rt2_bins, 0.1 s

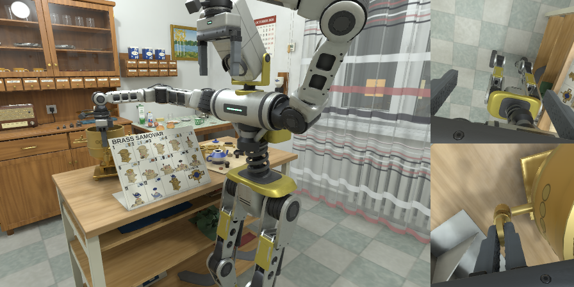R 408 -565 208, 1 0 -100, -33 -94 0, 8. L 308 148 528, 0 0 -100, 0 -100 0, 110. Base. Camera 722 653 524, -60 -75 -27, -78 63 -1

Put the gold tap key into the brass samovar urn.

0 128 128 126 128 128 128 254 128 128 128 128 128 128 0 128 128 128
